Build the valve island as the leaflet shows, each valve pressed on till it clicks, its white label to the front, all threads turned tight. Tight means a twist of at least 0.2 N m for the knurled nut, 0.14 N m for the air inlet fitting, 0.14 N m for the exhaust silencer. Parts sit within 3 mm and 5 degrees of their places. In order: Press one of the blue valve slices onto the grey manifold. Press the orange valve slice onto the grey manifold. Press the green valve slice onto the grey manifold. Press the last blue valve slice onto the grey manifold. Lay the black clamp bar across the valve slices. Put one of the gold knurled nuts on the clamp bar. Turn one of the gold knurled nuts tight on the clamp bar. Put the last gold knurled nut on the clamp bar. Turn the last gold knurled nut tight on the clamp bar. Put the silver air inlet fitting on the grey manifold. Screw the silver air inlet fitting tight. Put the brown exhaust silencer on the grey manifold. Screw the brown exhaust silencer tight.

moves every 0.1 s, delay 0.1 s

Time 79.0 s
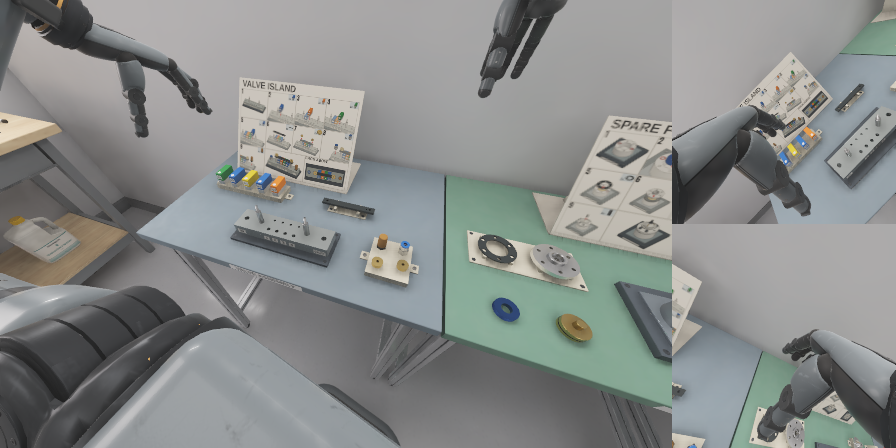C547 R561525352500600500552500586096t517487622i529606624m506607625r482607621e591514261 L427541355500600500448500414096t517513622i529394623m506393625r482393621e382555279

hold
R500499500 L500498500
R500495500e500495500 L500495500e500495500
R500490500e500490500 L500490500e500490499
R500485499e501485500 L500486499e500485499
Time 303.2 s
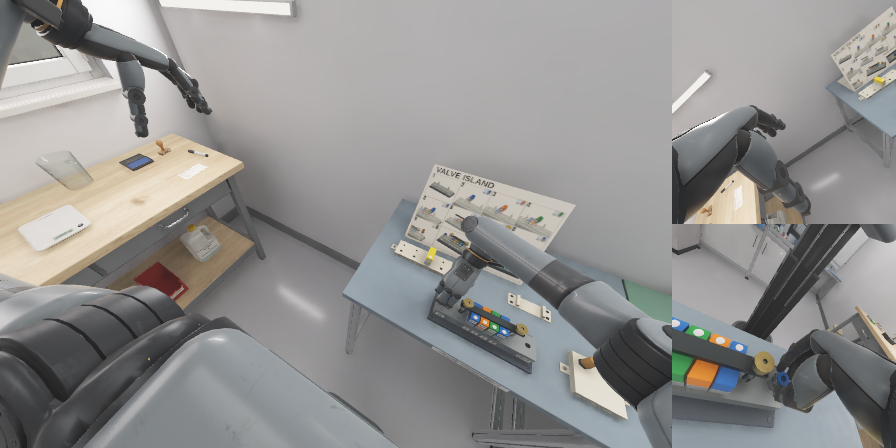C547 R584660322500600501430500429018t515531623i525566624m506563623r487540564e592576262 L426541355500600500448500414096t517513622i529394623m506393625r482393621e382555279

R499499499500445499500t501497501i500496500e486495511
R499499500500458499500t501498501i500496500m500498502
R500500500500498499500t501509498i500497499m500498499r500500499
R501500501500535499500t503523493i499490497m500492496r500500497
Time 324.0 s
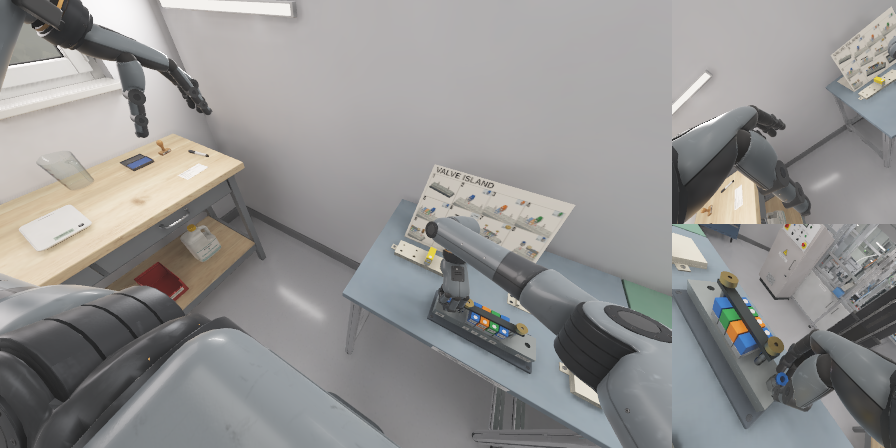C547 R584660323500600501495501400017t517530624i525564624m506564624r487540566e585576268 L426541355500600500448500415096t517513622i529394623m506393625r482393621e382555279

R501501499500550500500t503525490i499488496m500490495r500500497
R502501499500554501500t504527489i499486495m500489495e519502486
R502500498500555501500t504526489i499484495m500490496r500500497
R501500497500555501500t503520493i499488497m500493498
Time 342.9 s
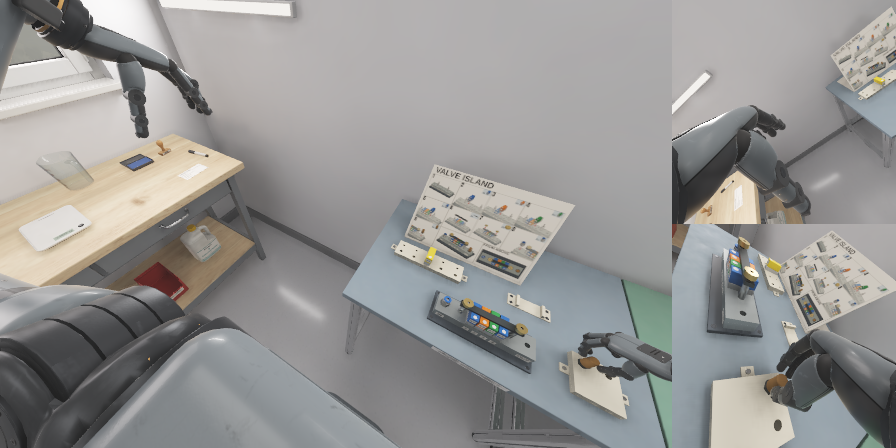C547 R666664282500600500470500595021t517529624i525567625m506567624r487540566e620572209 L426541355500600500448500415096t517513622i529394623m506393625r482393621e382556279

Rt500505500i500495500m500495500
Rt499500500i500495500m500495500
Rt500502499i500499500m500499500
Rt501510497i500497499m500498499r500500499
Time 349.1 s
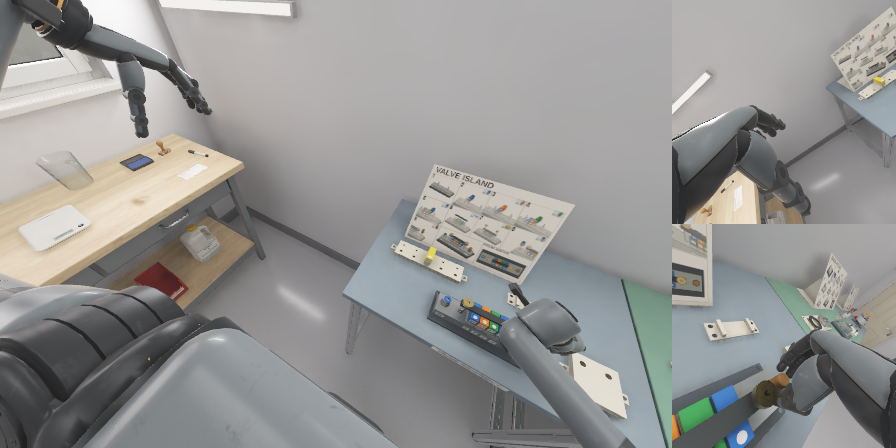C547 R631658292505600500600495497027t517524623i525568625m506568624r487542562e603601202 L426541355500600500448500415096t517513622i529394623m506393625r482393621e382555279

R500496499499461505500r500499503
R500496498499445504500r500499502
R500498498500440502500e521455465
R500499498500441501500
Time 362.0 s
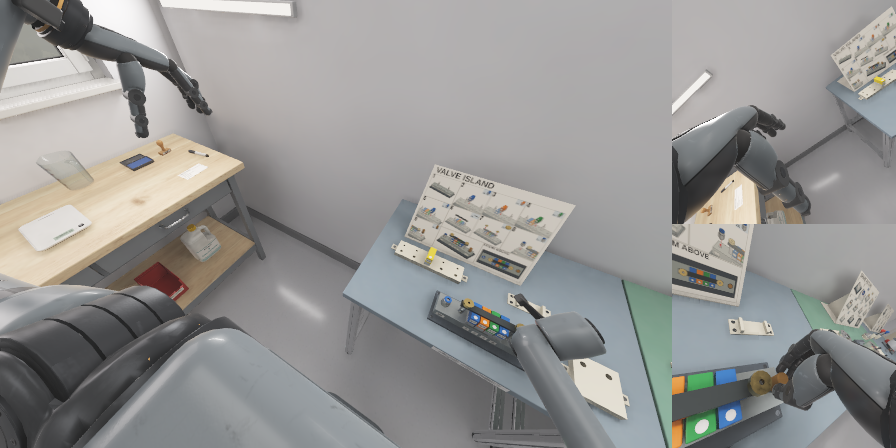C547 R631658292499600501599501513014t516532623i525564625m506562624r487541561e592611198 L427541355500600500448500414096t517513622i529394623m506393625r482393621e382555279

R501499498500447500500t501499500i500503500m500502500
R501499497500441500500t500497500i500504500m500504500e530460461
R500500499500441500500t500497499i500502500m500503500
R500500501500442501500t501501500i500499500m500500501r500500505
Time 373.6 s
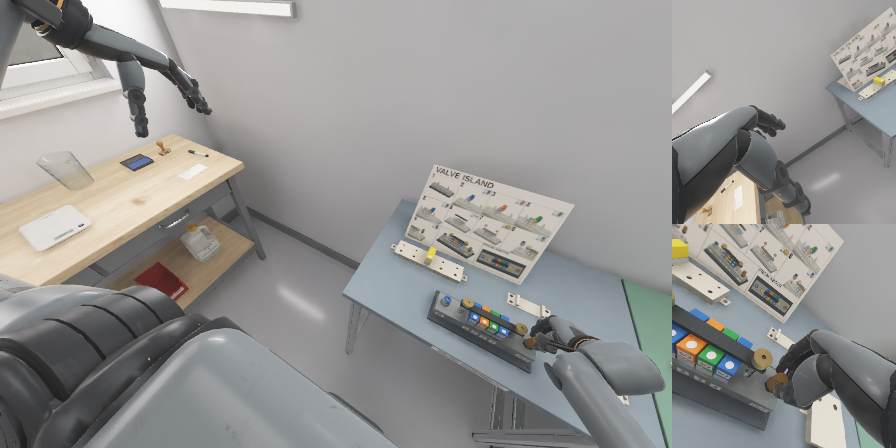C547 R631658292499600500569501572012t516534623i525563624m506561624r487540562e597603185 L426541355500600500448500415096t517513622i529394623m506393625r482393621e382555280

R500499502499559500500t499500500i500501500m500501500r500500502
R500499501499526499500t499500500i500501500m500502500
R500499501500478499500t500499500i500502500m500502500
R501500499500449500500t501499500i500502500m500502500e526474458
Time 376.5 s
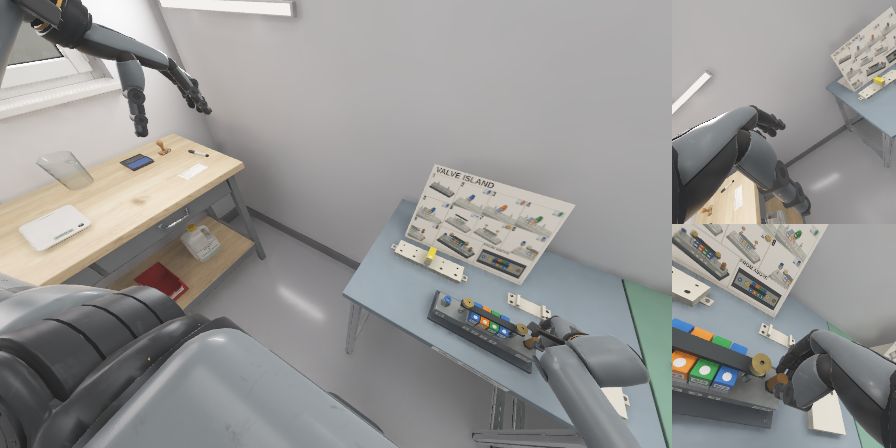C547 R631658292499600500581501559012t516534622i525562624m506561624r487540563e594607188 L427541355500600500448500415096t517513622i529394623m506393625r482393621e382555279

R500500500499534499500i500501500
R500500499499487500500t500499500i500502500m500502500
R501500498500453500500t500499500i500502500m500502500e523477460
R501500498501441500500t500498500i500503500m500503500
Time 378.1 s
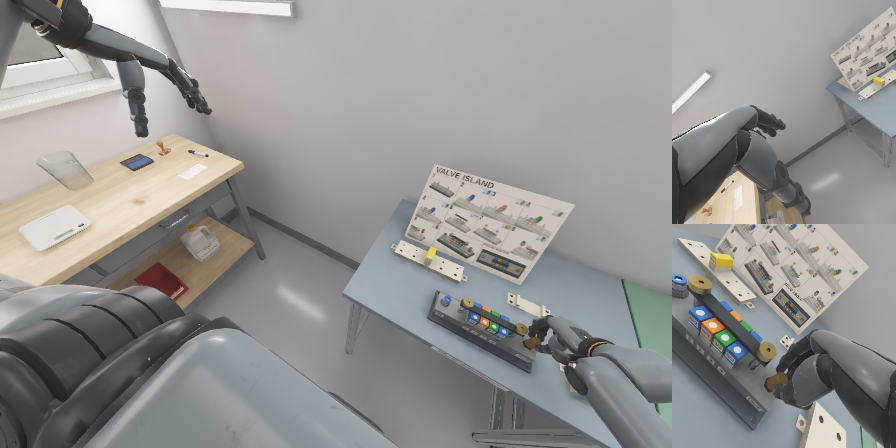C547 R631658292500600499545501589012t516534623i525564624m506561624r487540563e601597183 L427541355500600500448500415096t517513622i529394623m506393625r482393621e382555280

R500499502500560500500t502514495i499492497m500494497r500500499
R500499502500561499500t500502500i500499500m500499500r500500501e471530549
R500499502500542499500t500499500i500501500m500501500r500500502
R500499501499497499500i500502500m500502500
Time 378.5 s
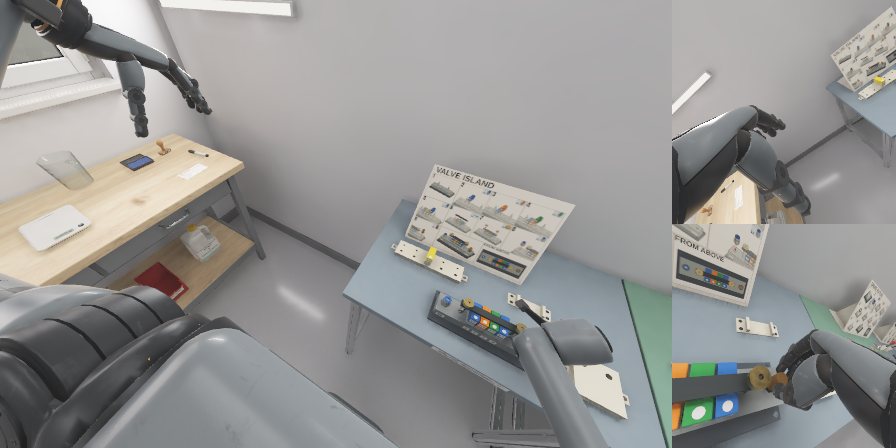C547 R631658292499600501597501522013t516533623i525564624m506560624r487540561e586614197 L427541355500600500448500414096t517513622i529394623m506393625r482393621e382555279

R501499500499458500500t501499500i500503500m500502500
R501499498500442500500t501499499i500503500m500503500e530469456
R501499498501441500500t500497499i500503500m500504500
R500500500501443501500i500501500
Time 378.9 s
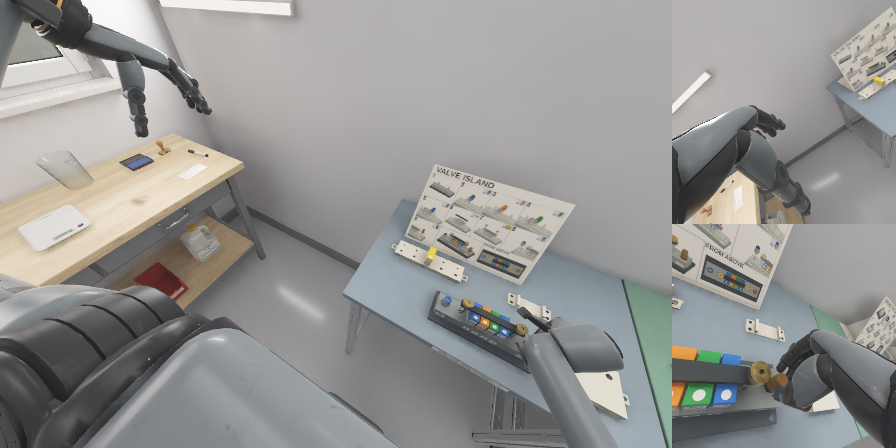C547 R631658292500600499582501557019t516530623i525567625m506564624r487540562e592609189 L427541355500600500448500415096t517513622i529394623m506393625r482393621e382555279

R500500502501445501500t501502501i500497500m500497501r500500504
R501499502501451501500t501502501i500496500
R502498500501457501500t500503501i500495500m500496500
R502498499501469501500t500500501i500495500m500497499e518475512
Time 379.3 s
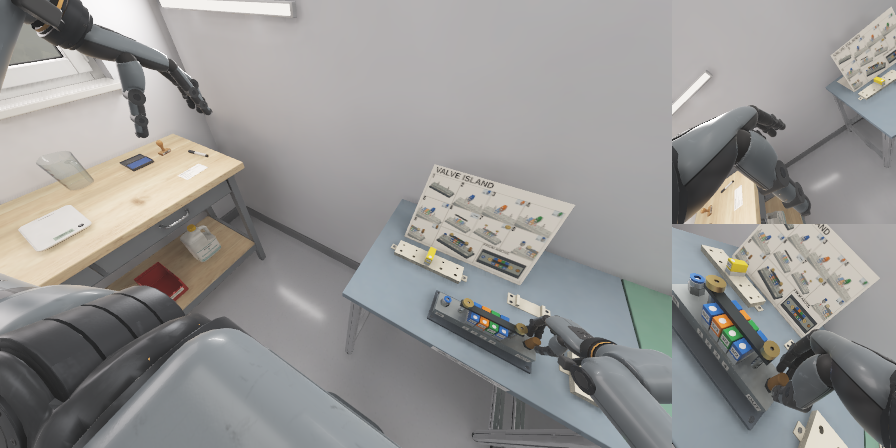C547 R631659292500600499517501599018t517530623i525566625m506564625r487540565e608589183 L426541355500600500448500415096t517513622i529394623m506393625r482393621e382556279

R501498500501500501500t501508498i500497499m500495498e497505499
R499499500500528501500t502522492i499490496m500489495r500500497e481527489
R498500500500543500500t503528488i499488495m500488494
R498499501500551500500t504523491m500489495r500500497
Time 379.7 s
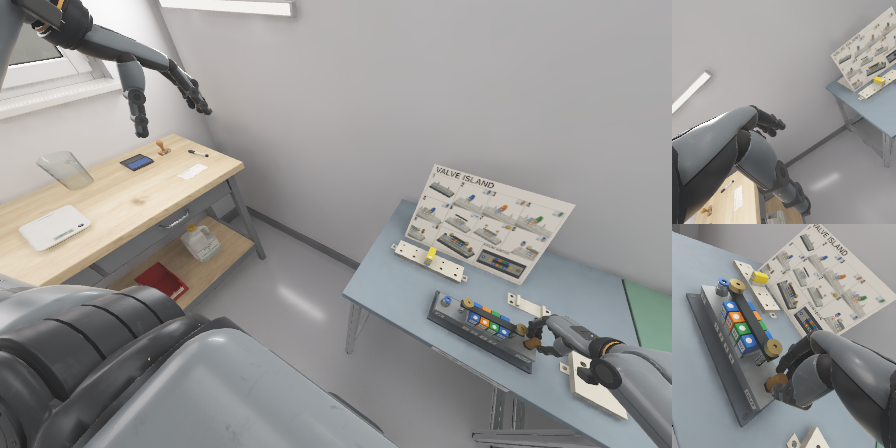C547 R631658292499600500510501599013t516533623i525563624m506560624r487540566e608588183 L426541355500600500448500415096t517513622i529394623m506393625r482393621e382555279

R499499501500557500500t504521491i499489496r500500497
R499499501500559499500t504520492r500500497
R500499501500560499500t502513496i499493498m500493497r500500499
R500499502499561500500t500503500i500499500m500499500r500500502e470529550
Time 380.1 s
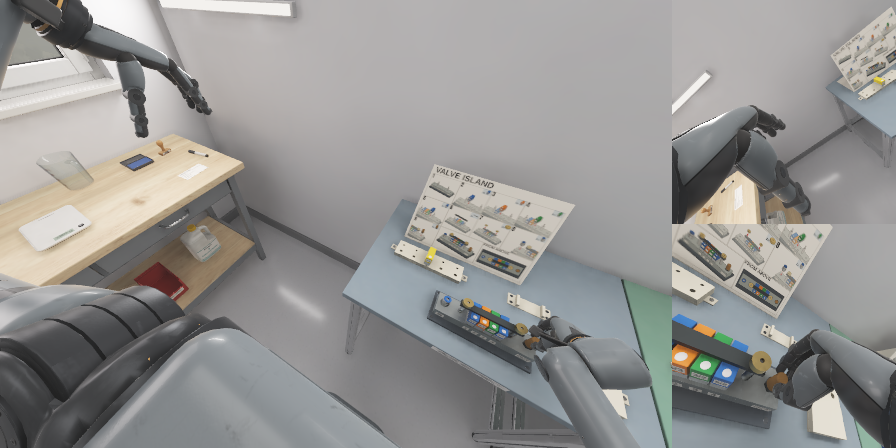C547 R631658292499600500578501562012t517533623i525563624m506560624r487540561e592608188 L426541355500600500448500415096t517513622i529394623m506393625r482393621e382555279

R500499501499542500500t499500500i500501500m500502500
R500499501500497499500t500499500i500502500m500503500
R500499500500458499500i500502500m500503500
R500499498500443500500t501499499i500503500m500503500e531471456
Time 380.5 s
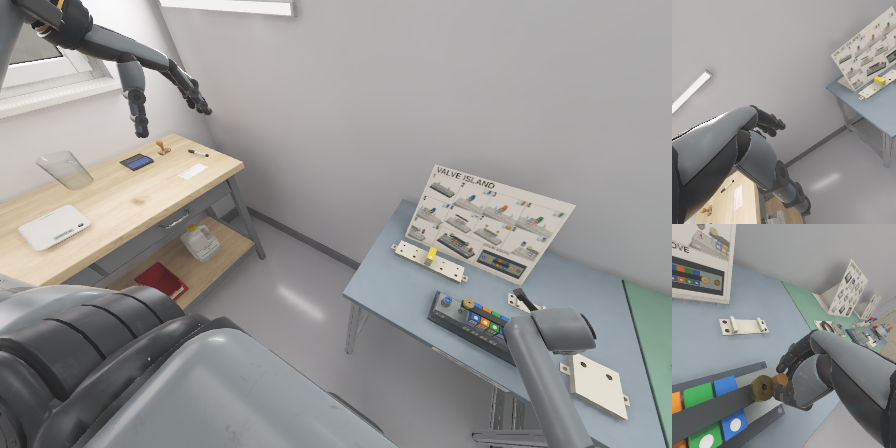C547 R631658292499600500598501519016t515531623i525564624m506562624r487540563e585615198 L427541355500600500448500415096t517513622i529394623m506393625r482393621e382555278

R501499498500441500500t500497499i500503500m500503500
R501499500501441500500t500497500i500501500
R500499502501444501500t501502501i500497501m500497501r500500504
R501499502501451501500
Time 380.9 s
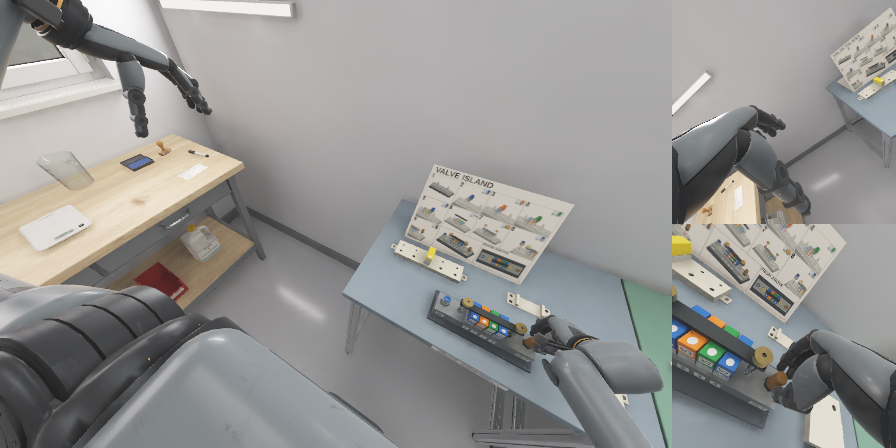C547 R631658292500600499551501586022t516528623i525568624m506566624r487540563e599600184 L426541355500600500448500415096t517513622i529394623m506393625r482393621e382555280

R502499500501456501500i500495500m500496500
R502498499501471501500t500503499m500498499e517477511
R501498500501503501500t501515495i499492497m500493497r500500498e495508498
R499499500500530501500t502526490i499487495m500489495r500500497e479529489
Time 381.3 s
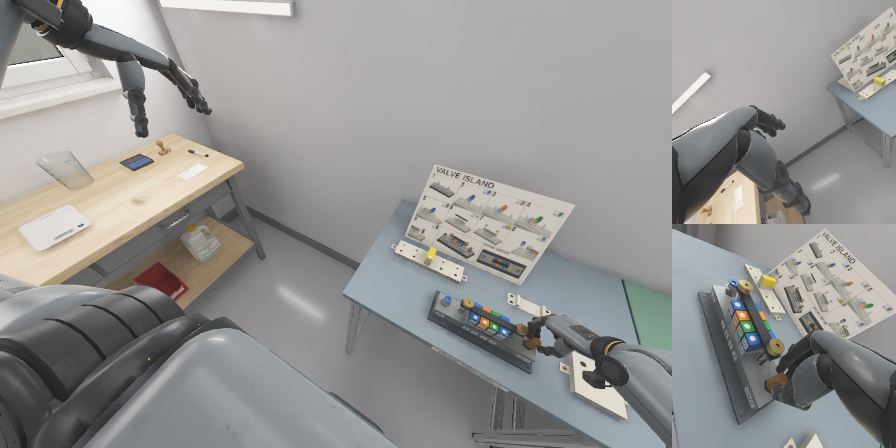C547 R631658292501600500492500600016t517531624i525564625m506562624r487540567e611584185 L426541355500600500448500415096t517513622i529394623m506393625r482393621e382555279

R498499500500544500500t503523492i499488496r500500497
R499499501500552500500t504524491i499487496m500489495r500500497
R499499501500557500500t504523491r500500497
R499499501500559499500t504521492i499488496m500490496r500500497
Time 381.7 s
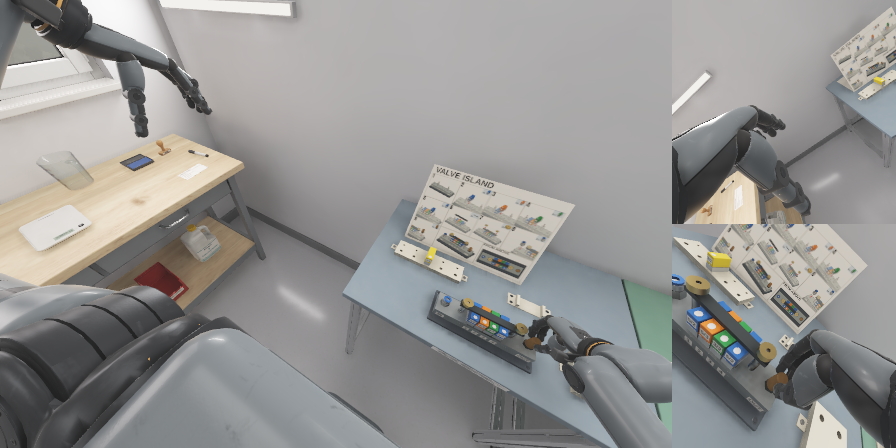C547 R631658292499600500547501588012t516534623i525563625m506561624r487541563e599599183 L426541355500600500448500415096t517513622i529394623m506393625r482393621e382555280

R500499502499560499500t502512496i499493498m500495498r500500499
R500499502499561500500t500501500i500499500m500499500r500500502
R500499501500538499500t500499500i500501500m500501500
R500499501500492499500t500499500i500502500m500502500e506495492
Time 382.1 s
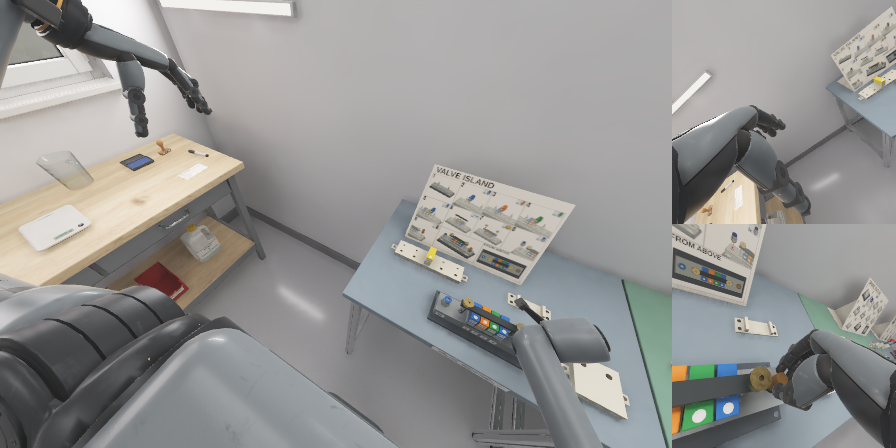C547 R631658292499600500598501520013t516532623i525564625m506561624r487540562e583616199 L427541355500600500448500415096t517513622i529394623m506393625r482393621e382555279

R501499500500456500500t500499500i500502500m500502500
R501499498500442500500t500498500i500503500m500503500
R501499498501440500500t500495500i500503500m500505500r500500501e537462462
R500499501501441500500r500500502
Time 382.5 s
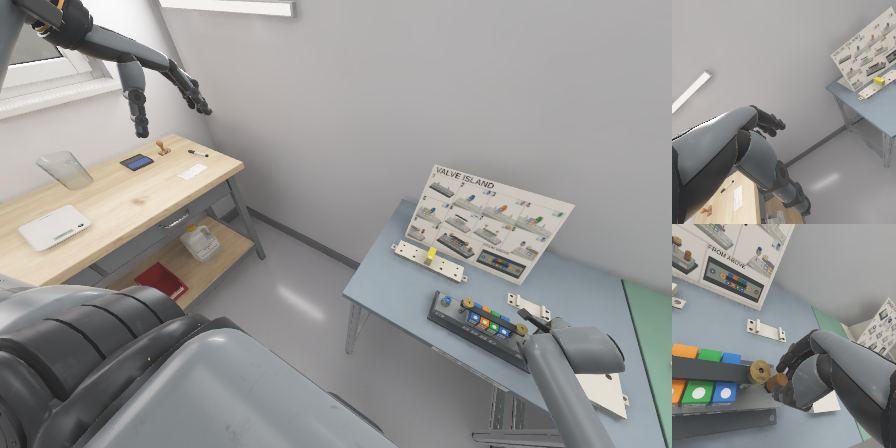C547 R631659292500600499581501558019t516530623i525566625m506564624r487541563e590610189 L426541355500600500448500415096t517513622i529394623m506393625r482393621e382556279

R500499502501445501500r500500503
R501499501501451501500t501499500
R502499500501455501500
R502498500501467501500
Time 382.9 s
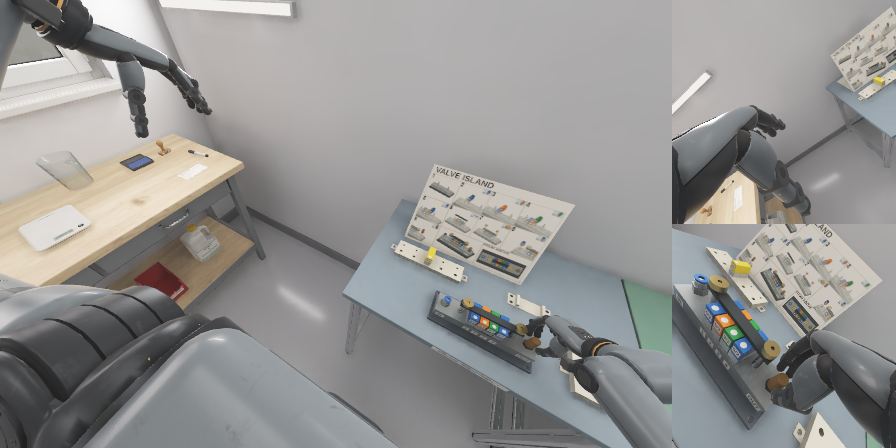C547 R631659292500600499514501599026t516526623i525568625m506568624r487540566e607590183 L426541355500600500448500415096t517513622i529394623m506393625r482393621e382555279

R502497501501484501500
hold
hold
R499499500500500500500
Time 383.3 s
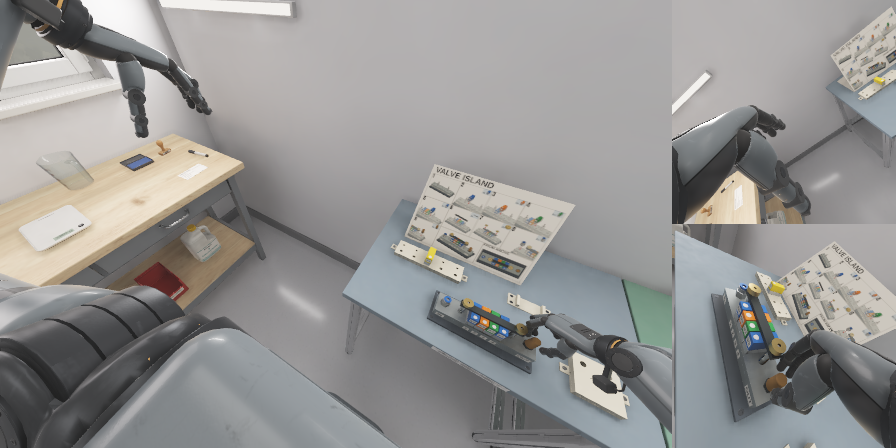C547 R631658292500600500483500599026t517526623i525568625m506568624r487541566e612583187 L426541355500600500448500415096t517513622i529394623m506393625r482393621e382555279

Rt500505500i499494500m500496500
R500500499
Ri499494499m500496500
Rt500504500i500498499m500496500
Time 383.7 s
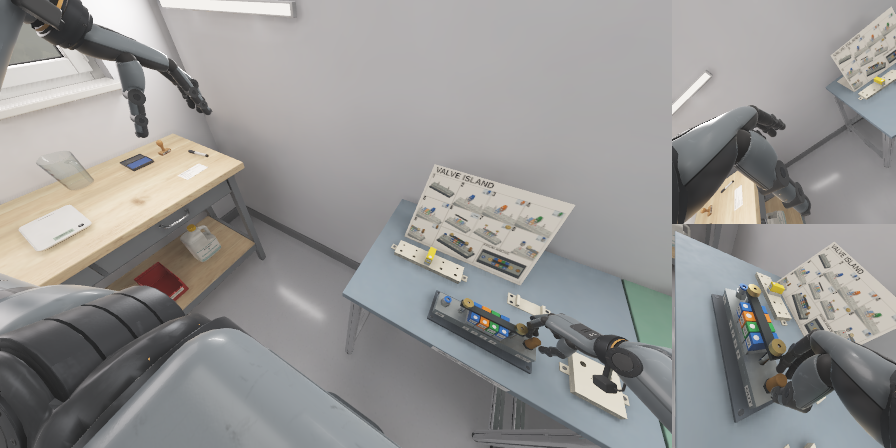C547 R631658292500600500483500599019t517529623i525564625m506565624r487541566e612583187 L426541355500600500448500415096t517513622i529394623m506393625r482393621e382555279

R499501500499510500500t500503499i500496499m500499499e492512494
R499501500499527500500t501507498i500494499m500498499r500500497e481526487
R499500499500540500500t501508498m500498499
R499500500501548499500t502510497i499494498m500496499r500500497e463544492
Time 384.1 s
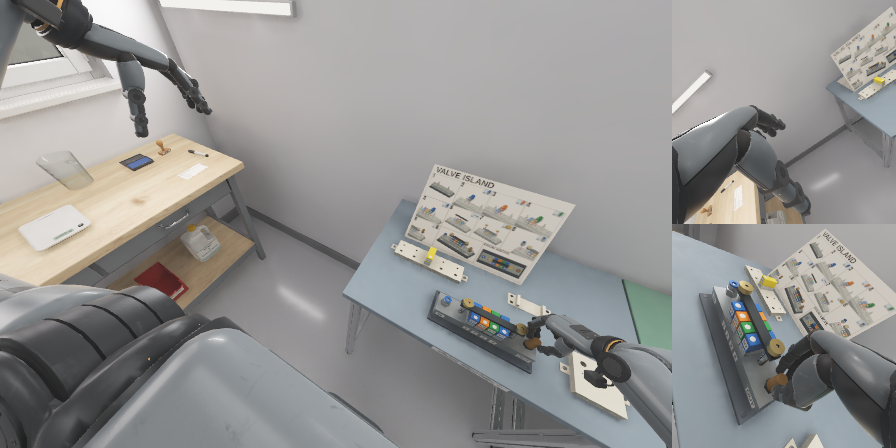C547 R631658292499600499501501600015t516531623i525563625m506562624r487541566e609588184 L426541355500600500448500415096t517513622i529394623m506393625r482393621e382555279

R500500500500553499500t502511496i499492497m500495498r500500497
R500500500500557499500t502513496i499491497m500494498r500500497
R500500501500560499500
R500500500499561499500t502506499i500496499m500497499r500500501
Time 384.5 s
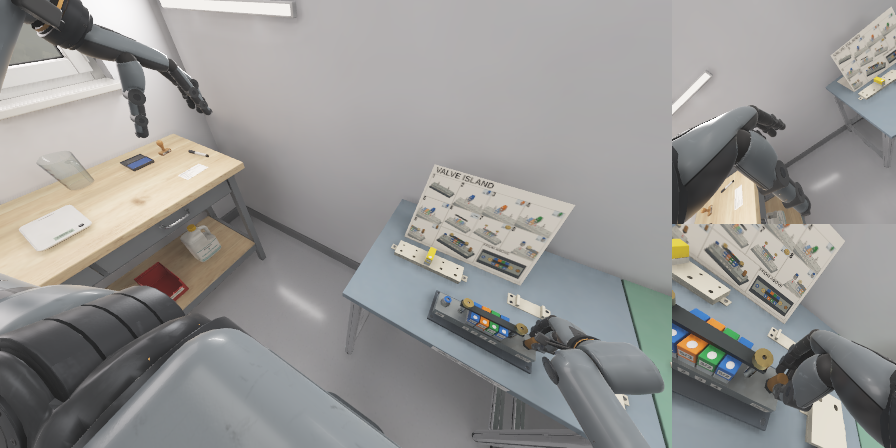C547 R631658292499600500569501572013t516533622i525562624m506562624r487541561e592607186 L426541355500600500448500415096t517513622i529394623m506393625r482393621e382555279

R500500500499559499500t502500500i500501500m500501500e472524551
R500500499499526499500t503499500i500502500m500501500
R500500499499478499500t502498500i500502500m500502500
R501500498500449500500t501498500i500502500m500502500e526479457
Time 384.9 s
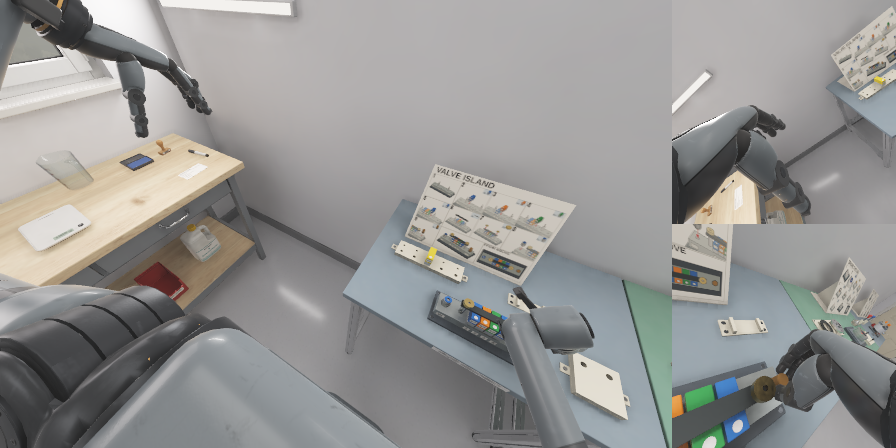C547 R631658292499600500599501511016t516531623i525564625m506563624r487541562e581617201 L427541355500600500448500414096t517513622i529394623m506393625r482393621e382555279

R501500497500441500500t500497500i500504500m500503500
R501499499501441500500
R500499501501442501500t500499501i500499500m500500501r500500503
R500499502501446501500t500503501i500499500m500496501r500500504
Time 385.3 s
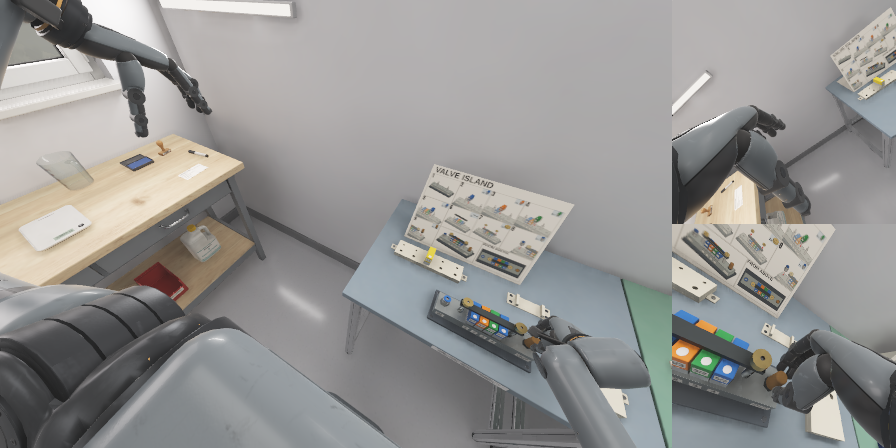C547 R631658292500600499562501579022t516528623i525568625m506566624r487541562e594606186 L426541355500600500448500415096t517513622i529394623m506393625r482393621e382555280

R502498501501451501500t500504500i500501500m500495500
R502498500501459501500t501502500i500499500m500499500
R501498499501488501500t501507498i500495499m500497498r500500499e505494503
R500499500501522500500t502513496i499491498m500494497r500500497e482522492
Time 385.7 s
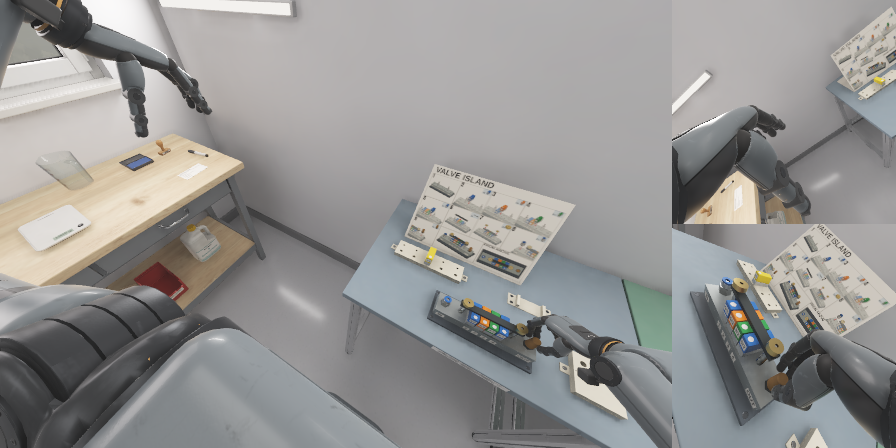C547 R631658292501600499494501600018t517531624i525567625m506563625r487541566e610587185 L426541355500600500448500415096t517513622i529394623m506393625r482393621e382555279

R498500500500542500500t502519493i499490497m500491496
R498499501500550500500t503517494m500493497r500500497
R499499501501554500500i499491498r500500497
R499499501501556499500t507515495m500492497
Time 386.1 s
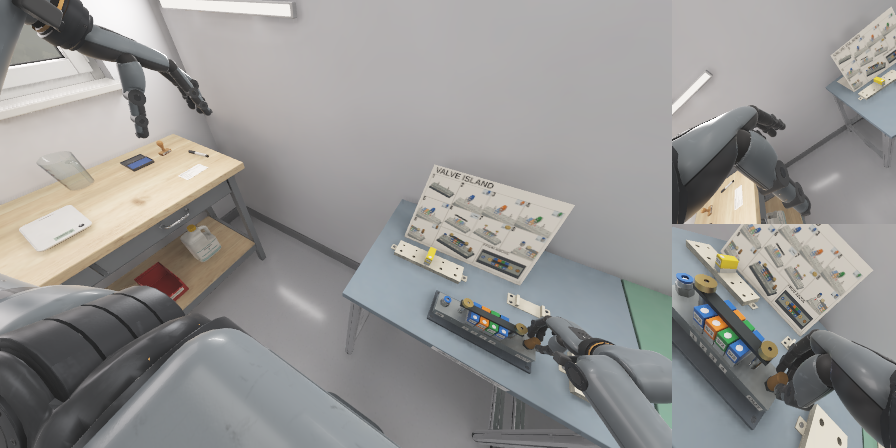C547 R631659292499600499541501591012t513534622i525564624m506562624r487541563e599600183 L426541355500600500448500414096t517513622i529394623m506393625r482393621e382556279

R499499502500557499500t505508498i500495499m500497499r500500499
R498499503500556500500t501500500i500499499m500503501r500500502
R497498503500535499500t500498500i500500499m500506501
R498499504499493499500t501497500i500501499m500506501
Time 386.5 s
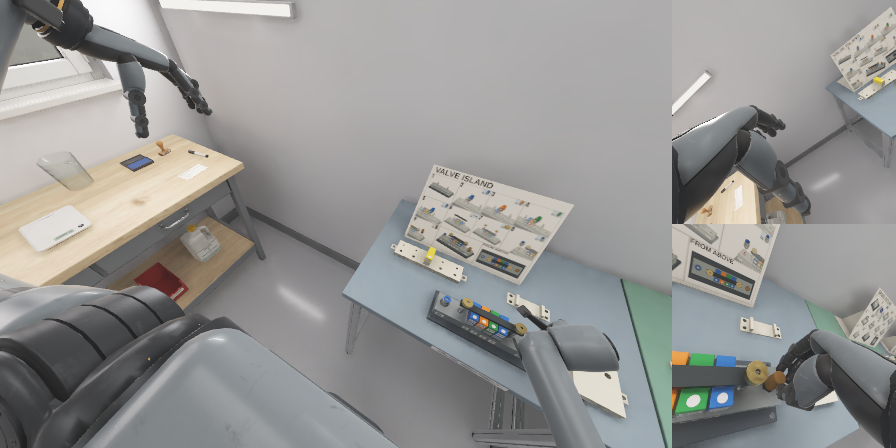C547 R631659291499600501595501532010t512535622i525564624m506558622r487541561e582616196 L426541355500600500448500415096t517513622i529394623m506393625r482393621e382556280

R500500502499460499500t501498500i500501500m500504501e524482469
R501500499500447500500t501498500i500503500m500503500
R501499498501445501500t501498500i500501500m500503500
R501499499501446501500m500502500
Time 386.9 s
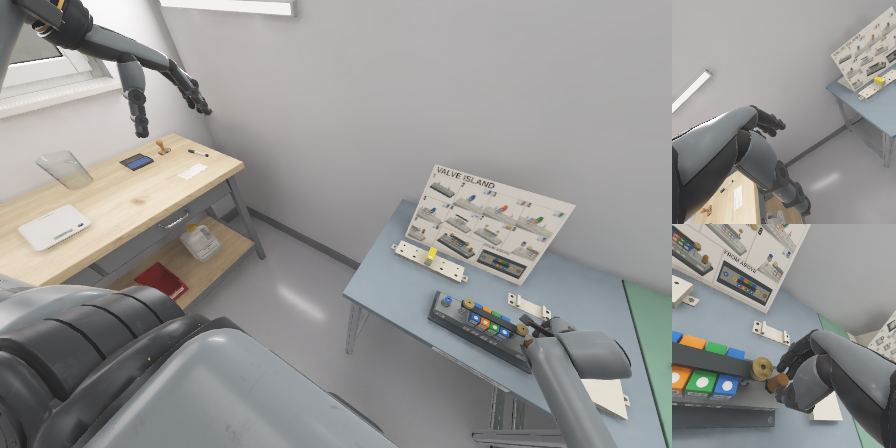C547 R631659292500600499576500565018t513531622i525566624m506564624r487541563e589610188 L427541355500600500448500415096t517513622i529394623m506393625r482393621e382555279

R500499501501448501500t502497501m500502501r500500501
R501499501500452501500t502497501i500500501r500500502
R502498501500456501500t502497501i500501501r500500502
R502498500501471501500t502498500m500501500r500500502
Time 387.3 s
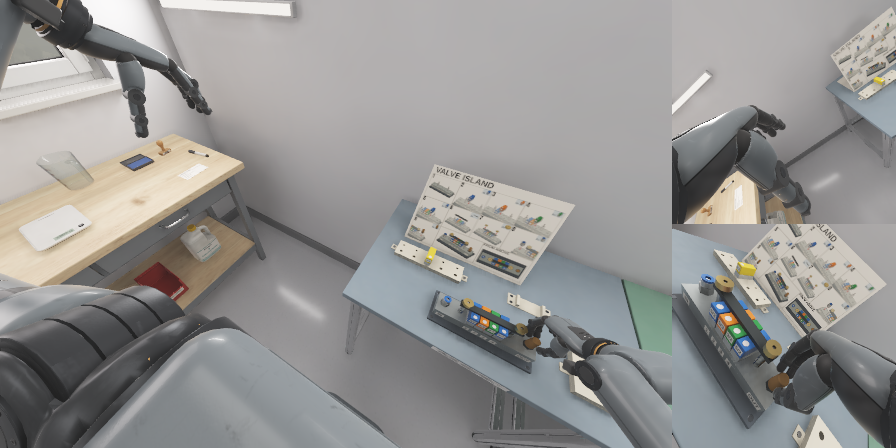C547 R631659292500600499509501600023t514528623i525567624m506567624r487541564e606591184 L426541355500600500448500415096t517513622i529394623m506393625r482393621e382555279

R501498500501488501500t502498500i500501500
hold
hold
hold
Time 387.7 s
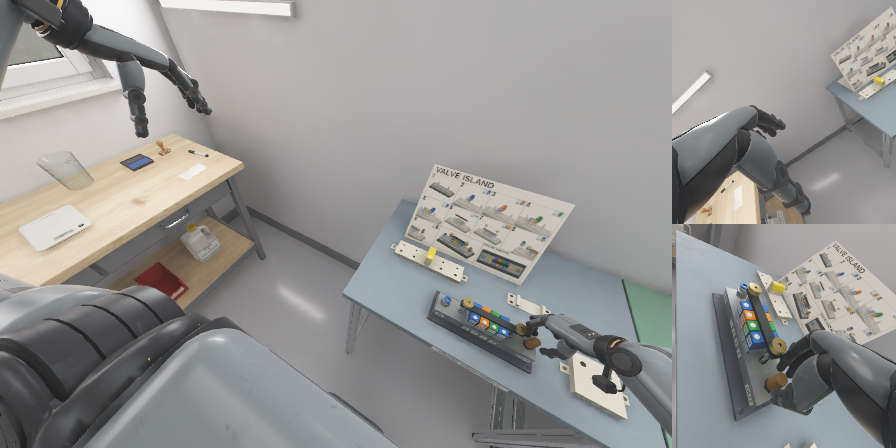C547 R631658292500600500483500599026t517525623i525568625m506568624r487541566e610586187 L426541355500600500448500415096t517513622i529394623m506393625r482393621e382555279

hold
R500500501501502500500t500504500i500496500m500496500r500500501
R500500501501504500500i500495500
Ri500495500m500496500
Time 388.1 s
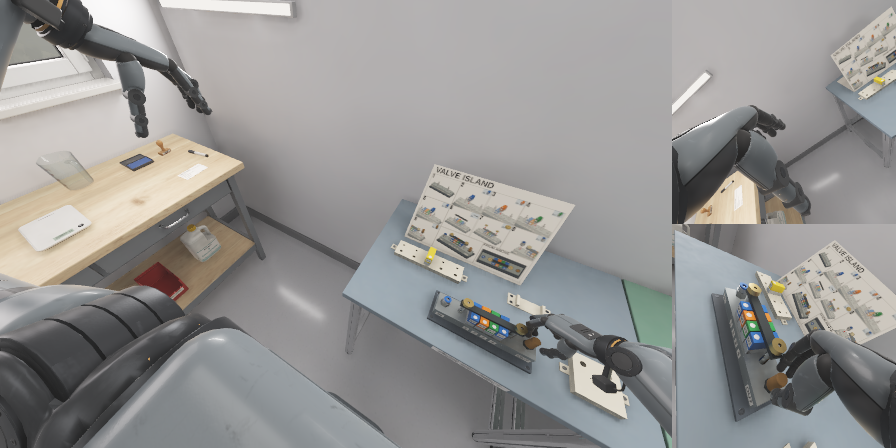C547 R631658292500600500485500599025t517526623i525567625m506567624r487541566e611586187 L426541355500600500448500415096t517513622i529394623m506393625r482393621e382555279

Rt500503500i500495500m500496500
Ri500499500m500496501
Rt500503500m500496500
Rt500498500m500495500
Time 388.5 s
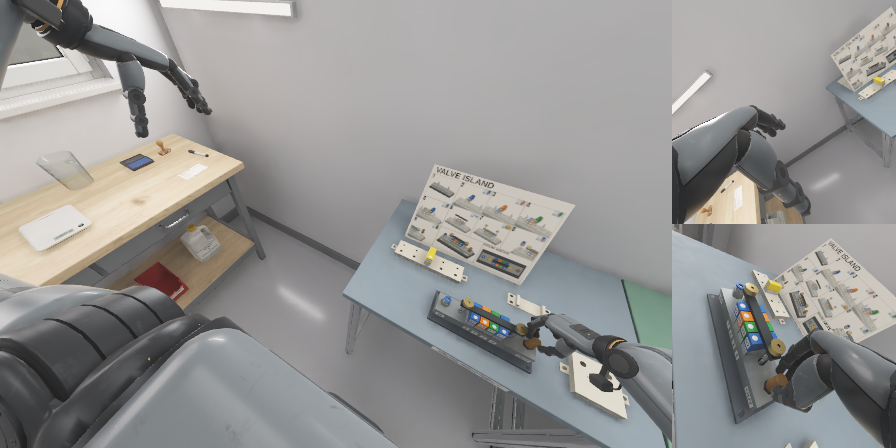C547 R631658292500600501487499599016t517530623i525563625m506561625r487541567e610586186 L427541355500600500448500415096t517513622i529394623m506393625r482393621e382555279

Rt500505499i500495499m500497499
Rt502518494i499488496m500491495r500500497
Rt503528489i499484494m500487492
Rt503525491i499486495m500488494r500500497
Rr500500497
Ri499486495r500500497
Rt503525490m500487494r500500497
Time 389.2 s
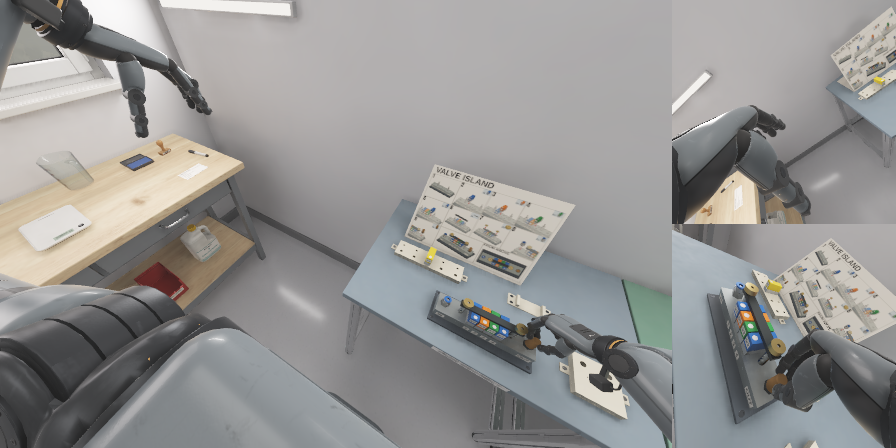C547 R631658292500600501487499599012t517532623i525561624m506559624r487541563e610586186 L426541355500600500448500415096t517513622i529394623m506393625r482393621e382555279

R500501499
Rt504527489i499485494r500501497
R501501499
Rt504530486i499482493m500484492r500501498
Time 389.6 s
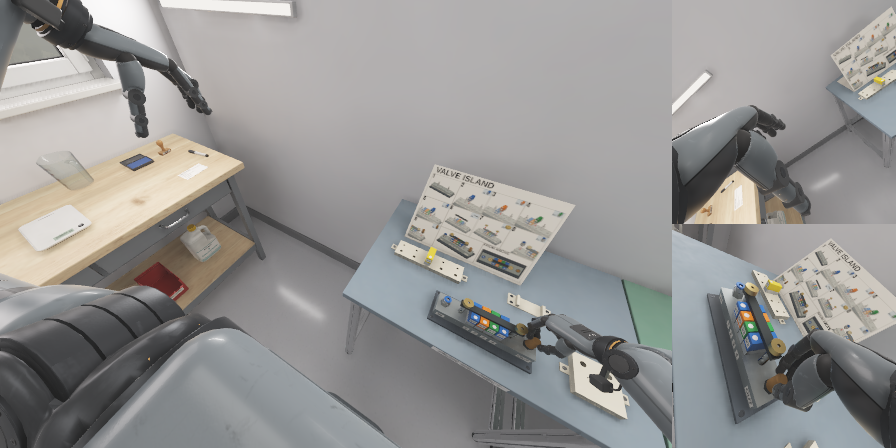C547 R631658292500600501487499599012t517532623i525562624m506559624r487541559e610586186 L427541355500600500448500415096t517513622i529394623m506393625r482393621e382555279

Rt505533484i498480492m500483491r500501498
hold
R500501499500503500500
R500500499500509500500
R500500499499514500500
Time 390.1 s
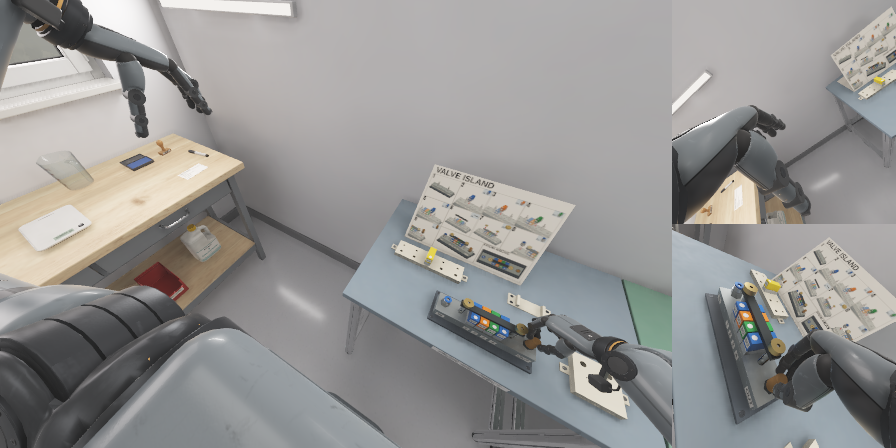C547 R631658292500600501490499600011t516533622i525562624m506560624r486543556e610586186 L427541355500600500448500415096t517513622i529394623m506393625r482393621e382555279

R501501499499515500500
R501501499500515500500
R501500499500516500500
R501501499499516500500
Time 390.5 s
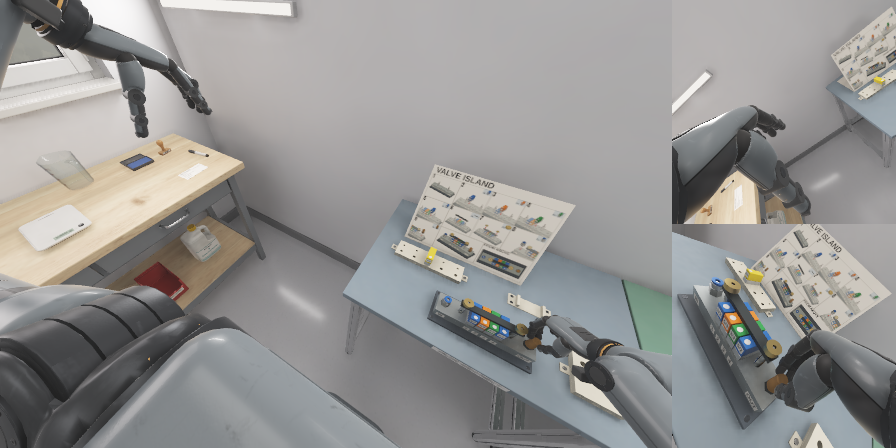C547 R631658292500600501512499599011t513533622i525561624m506560625r486543556e607590183 L427541355500600500448500415096t517513622i529394623m506393625r482393621e382555279

R502501499499516500500t510533485m500481490
R502500499500516500500
R502500499500516500500t512533485i499482493
R502500499499512500500
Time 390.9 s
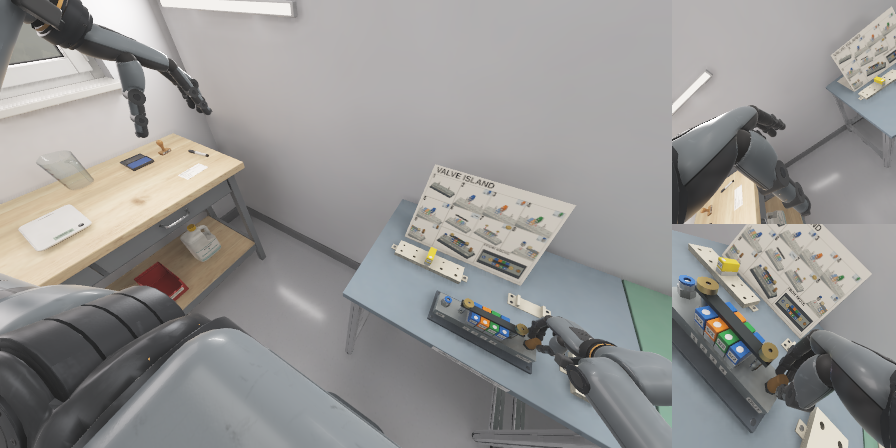C547 R631658292500600501534499594011t511533622i525560624m506560625r486543556e602596182 L427541355500600500448500415096t517513622i529394623m506393625r482393621e382555279

R502500498499507500500t513533484
hold
hold
Rt514534484
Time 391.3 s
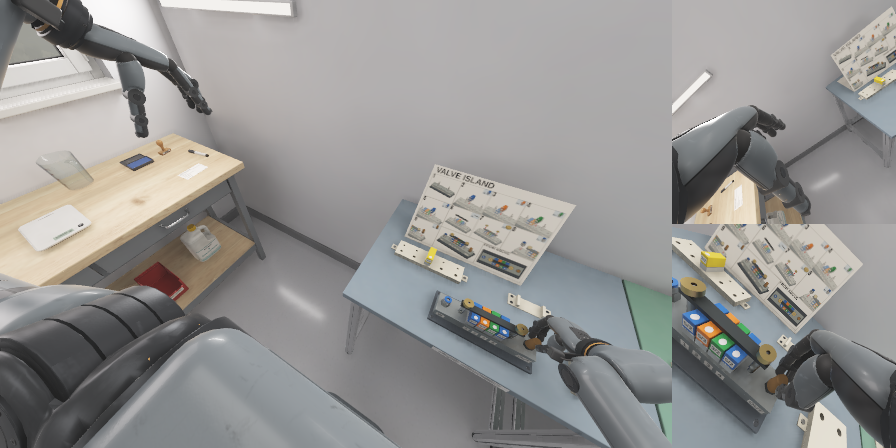C547 R631658292500600501541499591011t512533622i525560624m506560625r486543556e600599182 L427541355500600500448500415096t517513622i529394623m506393625r482393621e382555279

R502501498500503500500
R502501498500506500500
R502500498499509500500
R502501498499510500500
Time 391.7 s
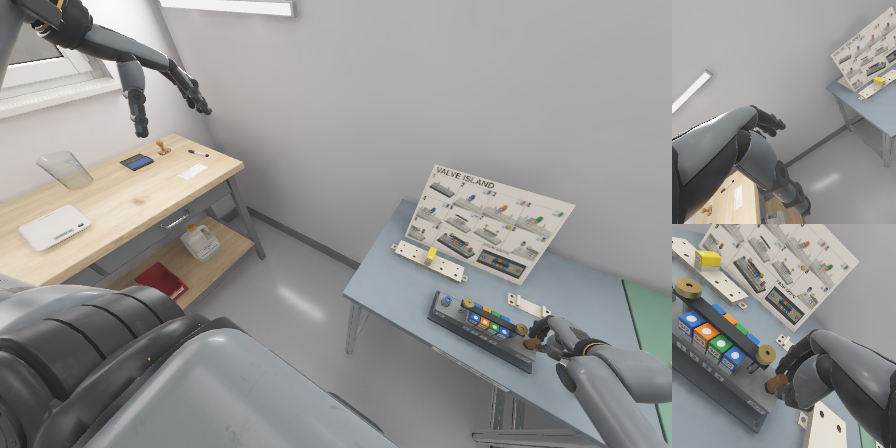C547 R631658292500600501545499589011t513533622i525560624m506560625r486543556e599600182 L427541355500600500448500415096t517513622i529394623m506393625r482393621e382555279

R502501498499509500500
Rt516534483
hold
hold
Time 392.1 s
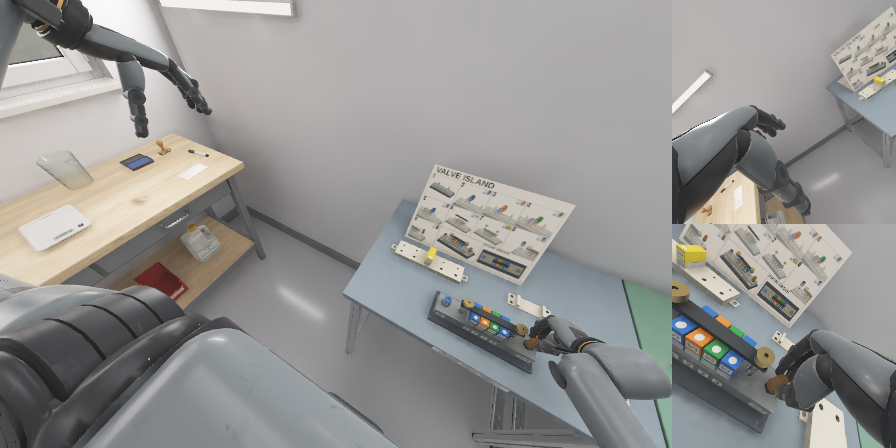C547 R631658292500600501553499585011t512533622i525560624m506560625r486543556e596603183 L427541355500600500448500415096t517513622i529394623m506393625r482393621e382555279

Rt509518494i499491497m500490496
Rt499500500i500499500m500499500
Rt500499500i500501500m500501500
Rt500499500i500501500m500502500
R501501498500501500500t500498499i500501499m500502499
R501500499t500497500i500501500m500503500
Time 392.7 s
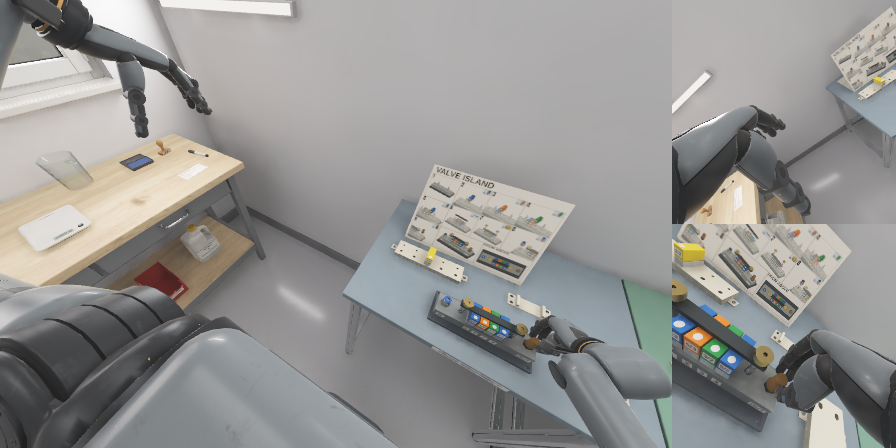C547 R631658292500600500553500585016t512531622i525564625m506562625r486543556e596603183 L427541355500600500448500415096t517513622i529394623m506393625r482393621e382555279

Rt502492501i501507500m500508500r500499504
Rt504493501i501507499r500498506
Ri501506499r500498507
Rt503498501i500501500r500499505
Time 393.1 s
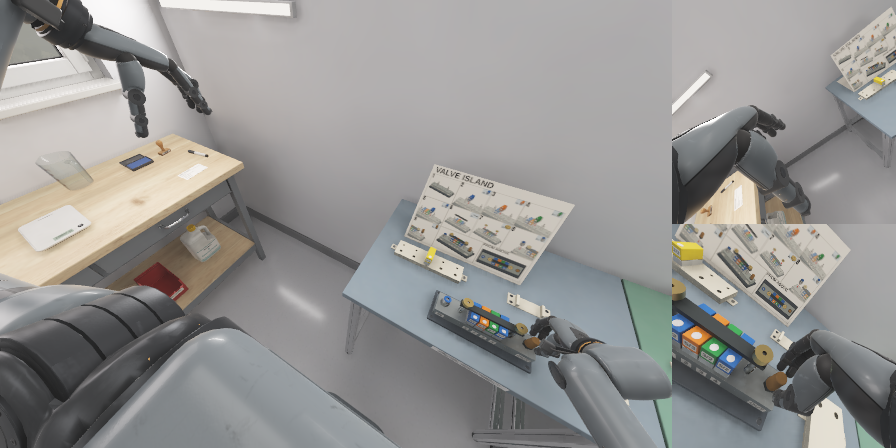C547 R631659292500600501554500584030t514524623i526570624m506570625r487541561e596603183 L426541355500600500448500415096t517513622i529394623m506393625r482393621e382555279

Rr500500504
hold
hold
Rr500500501
hold
